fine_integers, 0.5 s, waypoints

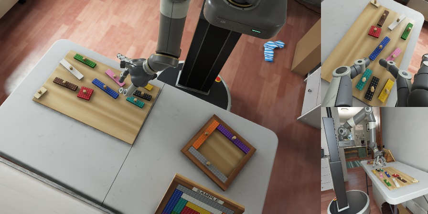R 392 -349 108, 13 -57 -81, -96 -28 4, 25, tips 0 -25 176, 30 125 157, 0 23 178, -30 125 157. Camera 880 -147 1015, -43 -2 -90, -26 96 10
39184,-34950,10759,21372,-15826,6574,2467,0,-2488,17578,3034,12484,15676,0,2309,17842,-3034,12465,15660

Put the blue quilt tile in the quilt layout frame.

38275,-43072,7759,20327,-16872,6311,2375,0,-2474,17572,3034,12452,15756,0,2319,17837,-3034,12407,15717
